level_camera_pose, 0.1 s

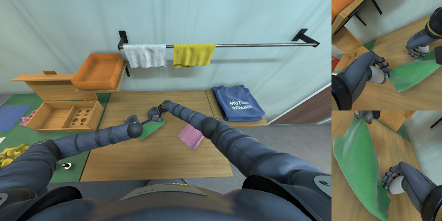R -94 739 442, -2 100 -4, -93 0 37, 2, tips 16 44 121, 21 60 124, 4 63 124, -12 61 122, -28 63 109. L -178 629 329, -1 100 10, 51 9 -86, 0, tips 16 -43 122, 21 -57 125, 4 -57 124, -13 -54 122, -28 -56 109. Base. Head -3 54. Camera 1554, 0 81 58, 100 0 0
R477685361498600496407500537002t500500500i500500500m500500500r500500500l500500500 L456657332499600510551509414000t500500500i500500500m500500500r500500500l500500500 B500500500 E500500

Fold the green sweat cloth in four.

R477685360498600496407500537000t500504499i499496499m500498500r500498500l500498500 Lt500494498i499507498m500501499
